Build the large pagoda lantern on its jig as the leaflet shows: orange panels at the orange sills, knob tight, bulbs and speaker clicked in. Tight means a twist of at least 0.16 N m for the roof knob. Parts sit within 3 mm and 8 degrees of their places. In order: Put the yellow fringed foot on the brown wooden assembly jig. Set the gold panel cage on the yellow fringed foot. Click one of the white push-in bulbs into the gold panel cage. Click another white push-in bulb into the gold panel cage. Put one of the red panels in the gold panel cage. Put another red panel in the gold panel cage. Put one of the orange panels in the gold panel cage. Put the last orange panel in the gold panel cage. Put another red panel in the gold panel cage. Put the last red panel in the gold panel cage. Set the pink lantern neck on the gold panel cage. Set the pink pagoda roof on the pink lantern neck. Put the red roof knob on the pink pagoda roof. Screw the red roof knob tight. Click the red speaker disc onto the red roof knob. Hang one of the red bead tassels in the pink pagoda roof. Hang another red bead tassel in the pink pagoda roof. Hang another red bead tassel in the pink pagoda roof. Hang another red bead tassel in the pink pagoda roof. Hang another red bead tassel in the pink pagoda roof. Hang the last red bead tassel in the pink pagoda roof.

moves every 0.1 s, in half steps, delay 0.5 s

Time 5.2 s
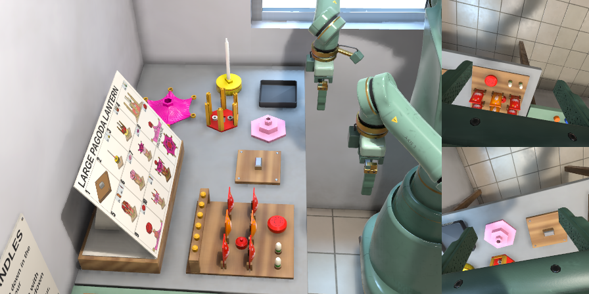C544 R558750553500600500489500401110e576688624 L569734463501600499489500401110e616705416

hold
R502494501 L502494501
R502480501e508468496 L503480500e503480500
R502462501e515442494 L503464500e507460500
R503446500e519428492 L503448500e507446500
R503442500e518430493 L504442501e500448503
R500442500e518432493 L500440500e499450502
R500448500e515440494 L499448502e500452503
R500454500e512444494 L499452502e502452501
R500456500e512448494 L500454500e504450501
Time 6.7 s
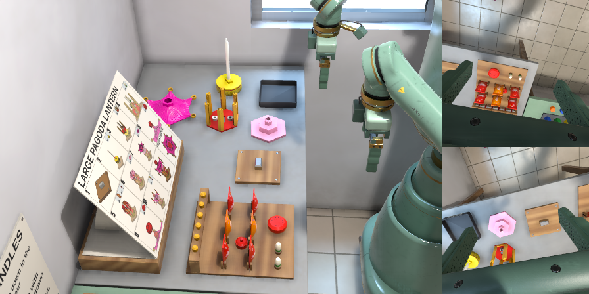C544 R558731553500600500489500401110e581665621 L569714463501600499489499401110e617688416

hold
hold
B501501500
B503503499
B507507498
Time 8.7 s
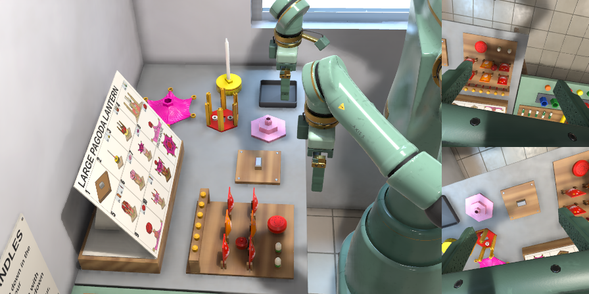C544 R531727536500600499485499401110e560658603 L538711446501600499484499401110e587681398

B524525494
B522523495
B519520495
B516516496
B512512497
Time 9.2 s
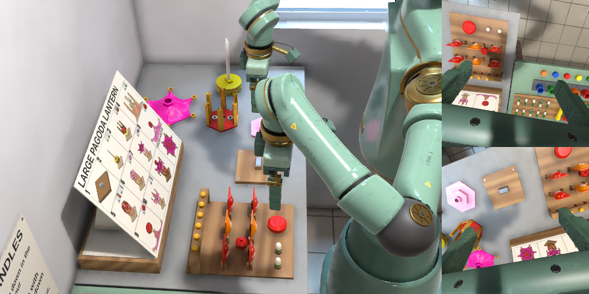C544 R513727526500600500482500402110e544658592 L518711435501600499481499402110e565681386

B508508498
B504505498
hold
hold
hold
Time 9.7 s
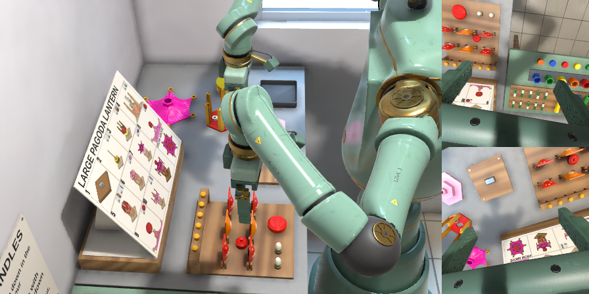C544 R502727520500600500480500402110e533658584 L505711429501600499480500402110e550681378

hold
hold
R499506532500506500495
R498512566500514500489
R496516595500520500500
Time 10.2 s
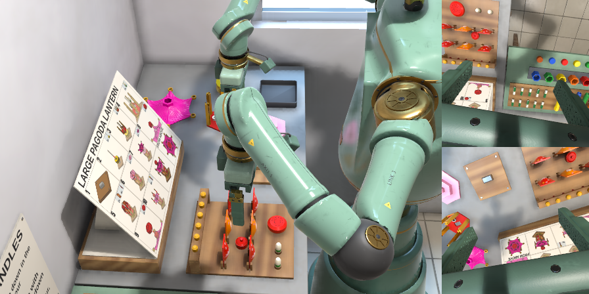C544 R500727519500600500480500402110e531658583 L503711428501600499479499402110e547681377

R496518605500522500494
R496520608500522500500
R494520606501522498493
R495518609501524498500
R495518609501524498494
R495520609502522501500
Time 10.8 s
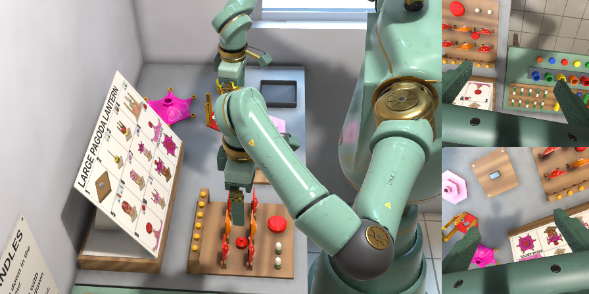C544 R499729527500600499474499404099e533659592 L503711428501600499479500402110e547681377

R493520608502522501494
R494520606501524498500
R496520608501524498494
R495520609502522501500
R495518609502522501493
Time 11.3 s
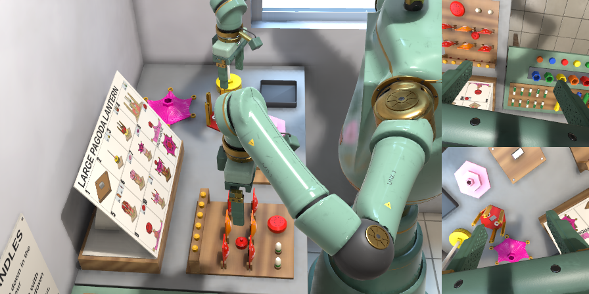C544 R497734558500600499452499412080e543662612 L503711428501600499479500402110e547681377

R495518609503524500500
R493518608503524500494
R493520608500522500500
R493520608500522500494
R496520608503524500500
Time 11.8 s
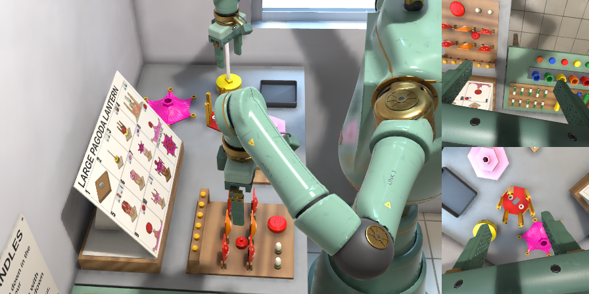C544 R495740586500600499436499424068e554666625 L503711428501600499479499402110e547681377

R496518605503522500495
R495516596502520501500
R494512581502518501500
R496508548
R499502517
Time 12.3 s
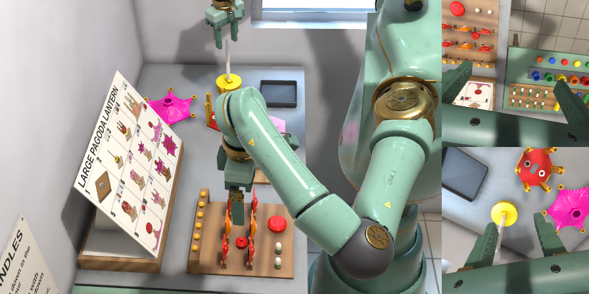C544 R493745612500600499423500437049e561670631 L503711428501600499479499402110e547681377

hold
hold
hold
hold
R503506490499500502500
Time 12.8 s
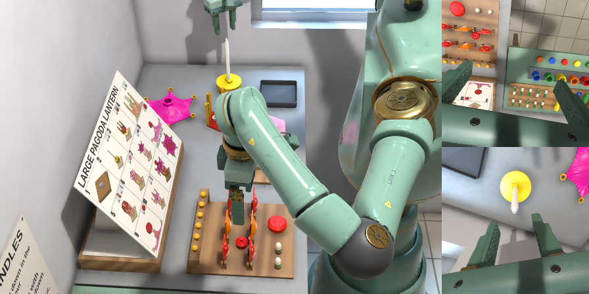C544 R492749636500600500412500452044e561675632 L503711428501600499479499402110e547681377

R506514482
R505532486499502502500
R504546495
R501554498
R500550500
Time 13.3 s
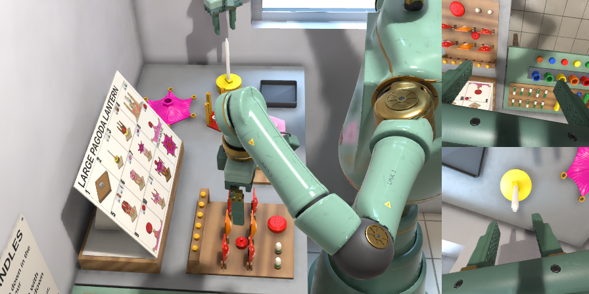C544 R492749636500600500412500452044e561675632 L503711428501600499479499402110e547681377

R501542498
R503532500
R503518500
R500506500
hold
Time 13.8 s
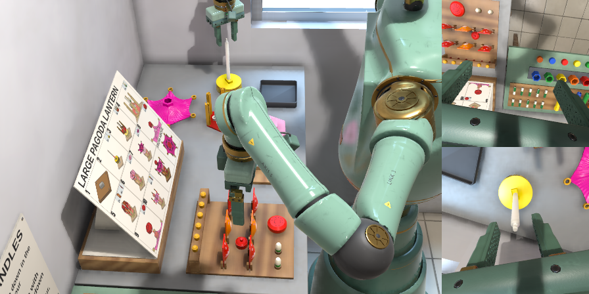C544 R492760634499600499412499453044e561679632 L503711428501600499479499402110e547681377

hold
R500498500500500500460
R500498500500500500460
R500500500500500500474
hold
hold
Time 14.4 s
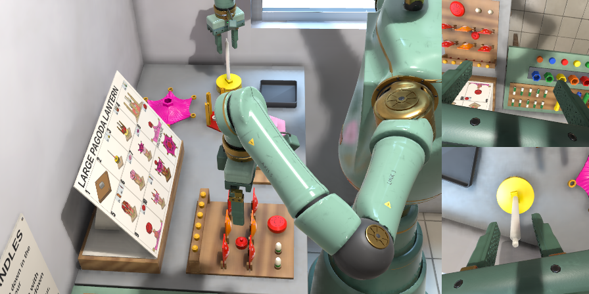C544 R492765634499600499412499453044e560683631 L503711428501600499479499402110e547681377

hold
R502478501
R503454500
R505442494
R514444485500502500500
R526456469500506500500
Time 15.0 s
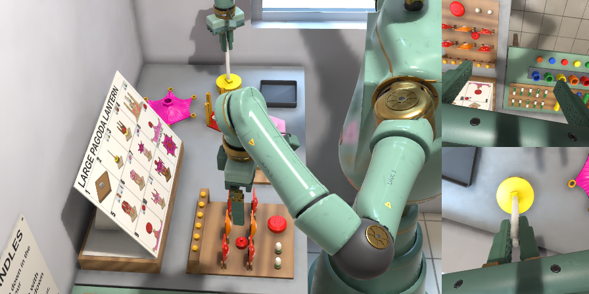C544 R492765634499600499412499453011e560683631 L503711428501600499479499402110e547681377

R539470452500508500500
R555484434498512499500
R568492421498514499500e540484520
R575496414498516499500
R575496411498516499500
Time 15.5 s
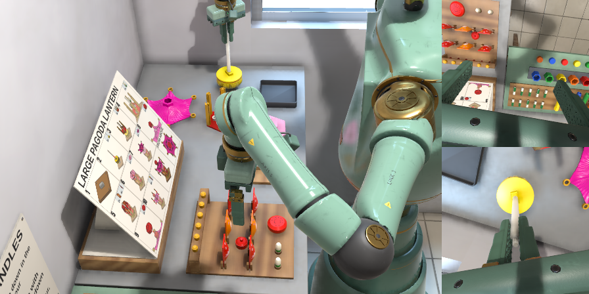C544 R493757633499600499412499453011e563677633 L503711428501600499479499402110e547681377

R575496411498516499500
R575494411498516499500
R575494411498516499500
R573494410498516499500
R566496407498516499500
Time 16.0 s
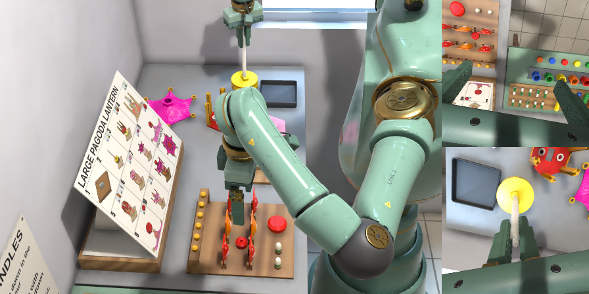C544 R506751618499600500408499461011e574673638 L503711428501600499479499402110e547681377

R552496402498516499500
R527496395500518497500
R499496389498518499500e399492448
R471496390498518499500e390498434
R451496395498518499500e394502425
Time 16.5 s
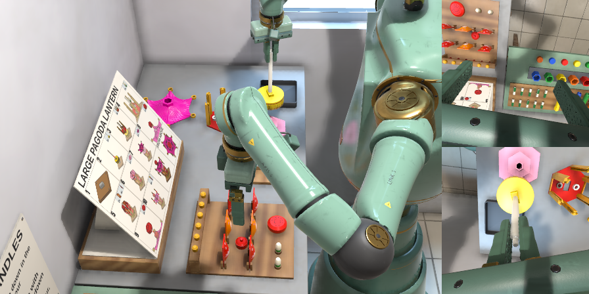C544 R527750594499600500403499477011e579673640 L503711428501600499479499402110e547681377

R442496401498516499500
R438498403499516502500
R435500403499516502500
R439508408499514502500
R455528433499510502500
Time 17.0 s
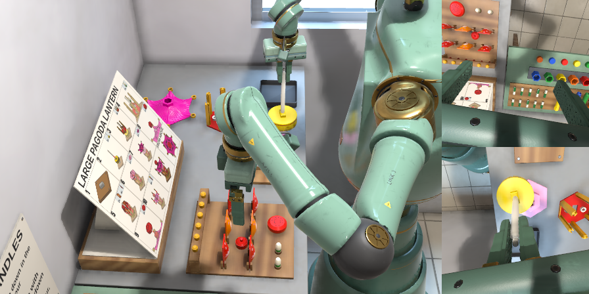C544 R532749567500600501400500492011e560672630 L503711428501600499479499402110e547681377

R476546462499506502500
R492536484
hold
R500502497
hold
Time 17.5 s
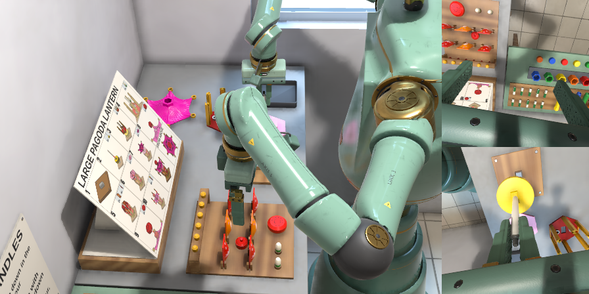C544 R518748545501600501400501505011e538675609 L503711428501600499479499402110e547681377

R500500500
R502506504
R504512508499500502500
R502518507
R502522504
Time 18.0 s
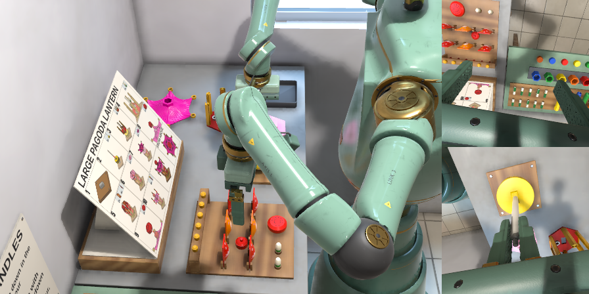C544 R514755538500600500400500509011e535679603 L503711428501600499479499402110e547681377

R502528501
R502530501
R500518500
hold
hold
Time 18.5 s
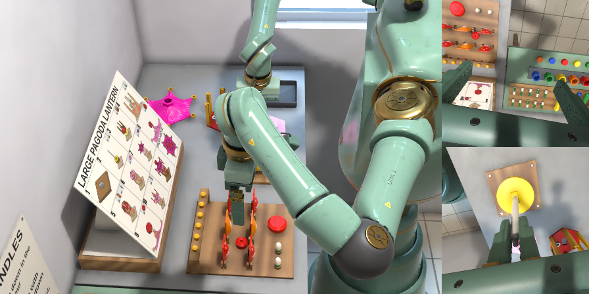C544 R514758539499600500400499509011e535681604 L503711428501600499479499402110e547681377

hold
R502506501500500500529
hold
hold
hold
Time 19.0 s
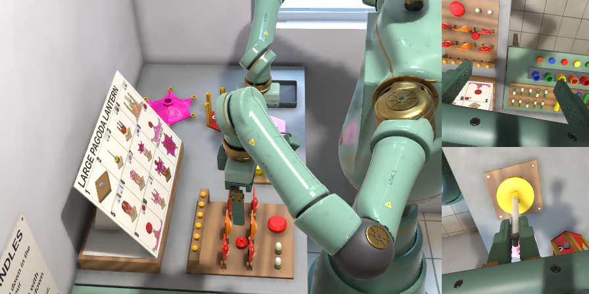C544 R514762539500600500400500509011e535684604 L503711428501600499479499402110e547681377

R501484498
R501462498
R500446500
R500440500
R497448510497498500500
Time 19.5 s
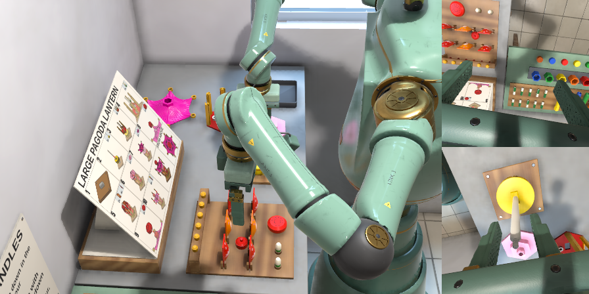C544 R514763539500600500400500509040e535684604 L503711428501600499479499402110e547681377

R491468531494492501500
R485498556490486500500
R480526575486480499500
R478540589481478498503
R477544593481476498500
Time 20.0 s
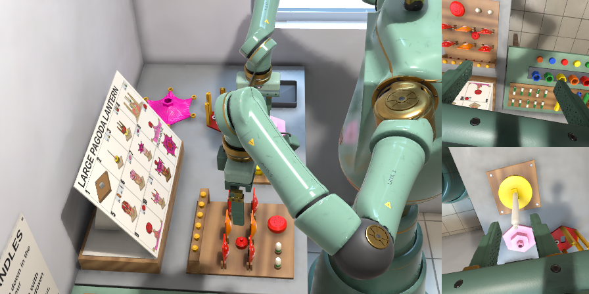C544 R514752539499600499400499509040e536678605 L503711428501600499479499402110e547681377

R477546593481476498495
R477546593482476497500
R479544594482476497500
R479544594482476497500
R479544594482474497500
